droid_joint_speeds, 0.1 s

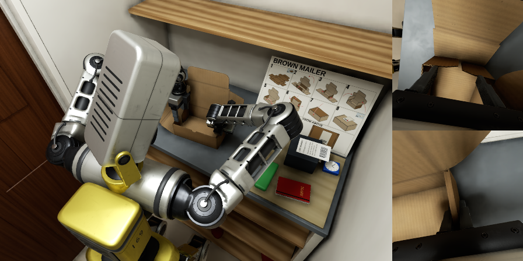R joints 109 24 -126 103 -109 55 89, 516 -104 34, 46 -2 -89, -4 -100 0, 9. L joints 113 17 -125 79 -61 70 137, 506 99 83, -1 1 -100, 100 -4 -1, 80. Torso joints 378. Base. Camera -193 -334 838, 60 32 -73, 41 -91 -5

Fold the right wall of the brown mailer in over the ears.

[0.00, -0.03, -0.01, -0.02, 0.00, 0.04, 0.02, 0.86, 0.00, 0.00, 0.00, 0.00, 0.00, 0.00, 0.00, 0.27, 0.000, 0.000, 0.000, 0.00]
